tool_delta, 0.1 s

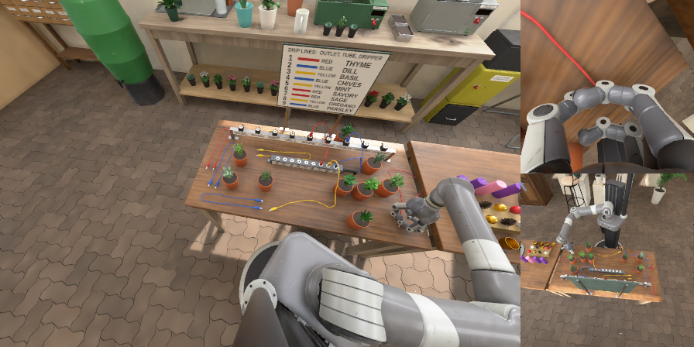R 678 841 197, -6 98 -20, 41 -16 -90, 21, tips 0 -27 160, 30 -25 119, 0 17 174, -30 -25 119. Base. Head 35 61. Camera 858, 0 87 49, 100 0 0

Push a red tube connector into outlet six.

R498503486500500500510t500500500i500500500m500510504r500500501 B500500500
